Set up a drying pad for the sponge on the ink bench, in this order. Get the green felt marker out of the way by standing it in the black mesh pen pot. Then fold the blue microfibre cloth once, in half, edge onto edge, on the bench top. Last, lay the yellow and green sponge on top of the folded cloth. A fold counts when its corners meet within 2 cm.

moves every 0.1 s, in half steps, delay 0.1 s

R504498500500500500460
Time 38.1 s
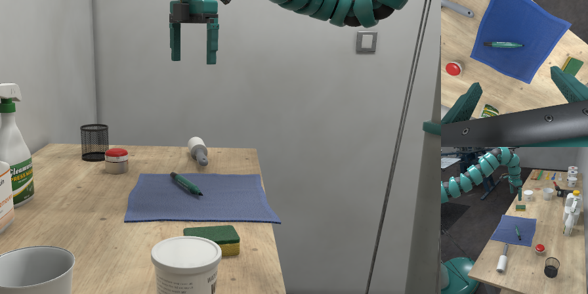C514 R483516520500600500569500428110e520458561

R497510505498514499460
R486528511494534495460
R476550522491554491460
R471568528489570490460
R471578533488580488475
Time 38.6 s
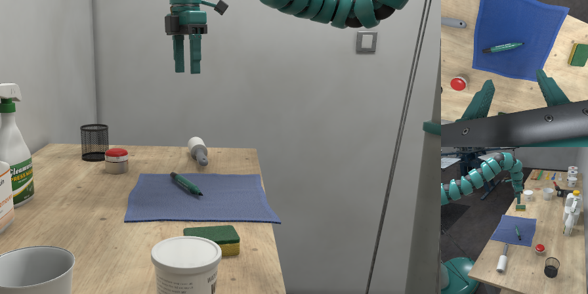C514 R477528525505600492532491406042e516465566

R475584533490584484500
R482588533493584483500
R484592532494582481500
R491594533494582479500
R496598531495584478500
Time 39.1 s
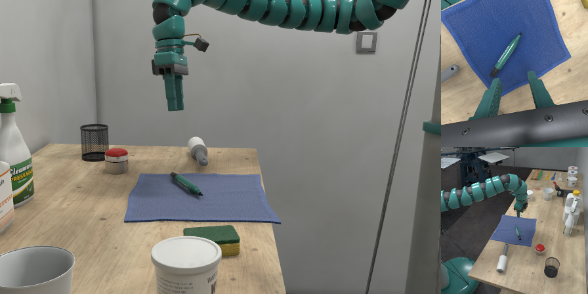C514 R472550533512597480463486408042e511481576

R504598529498580477500e488536534
R507594526500576478500
R511578523501564480500
R510560516499548484500
R509534509500528491500
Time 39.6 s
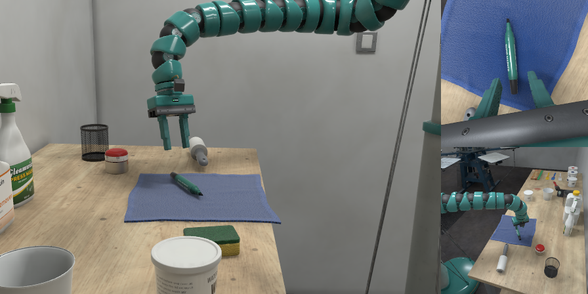C514 R474573539517594471415499448042e508490583

R505512503501512498500
hold
R504496500
hold
R504504500
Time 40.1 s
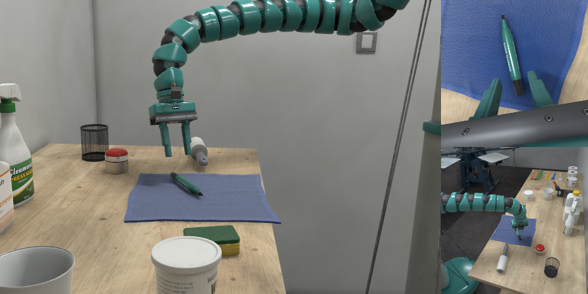C514 R474575540516594470412500452042e508491583

R504524500
R504544500
R505550498
R505544498
R506534496
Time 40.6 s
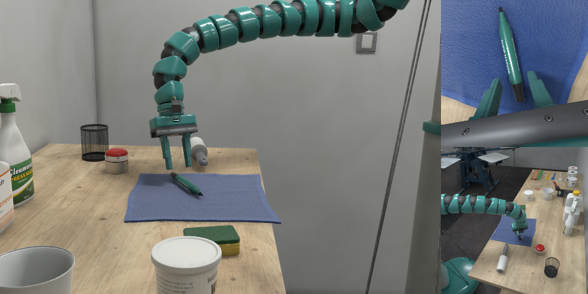C514 R474585539517594470412500452042e507497581

R509528495
R510526494
R509524491
hold
R503502499
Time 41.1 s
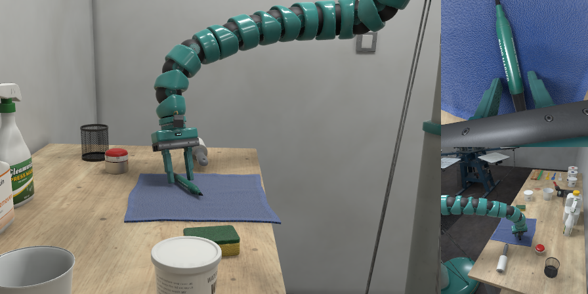C514 R476592538517594470412500452042e507502579

hold
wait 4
R504494500
hold
hold
hold
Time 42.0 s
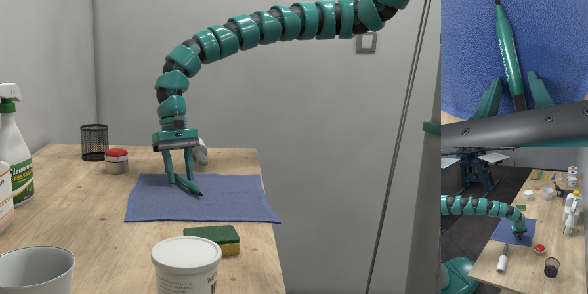C514 R476592538516594470412500452042e507501580

R503498499500500500460
R503496499500500500460
R503496499500500500460
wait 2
R504498500500500500474
hold
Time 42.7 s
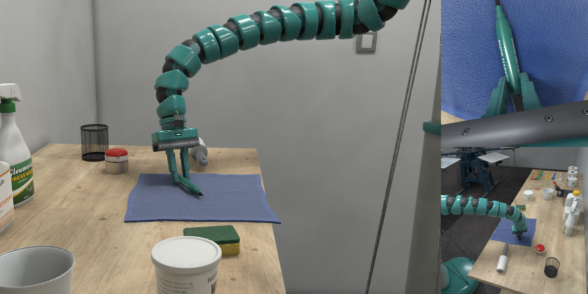C514 R476592538517594470412500452020e507501579

R502498501
hold
hold
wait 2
R501470503e500488509
R497442505e503470512
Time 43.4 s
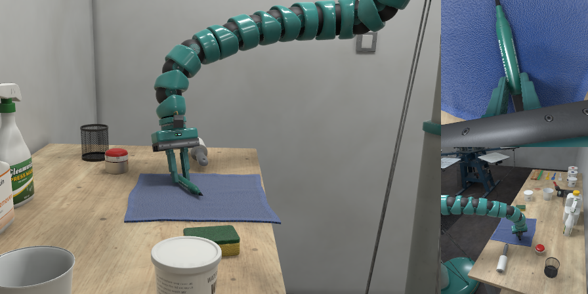C514 R476591538517594470412500452020e508500580

R489422513501498503500
R481418520503494508500
R462420533506484519500
R445426549511476528500
R435434557515470534500
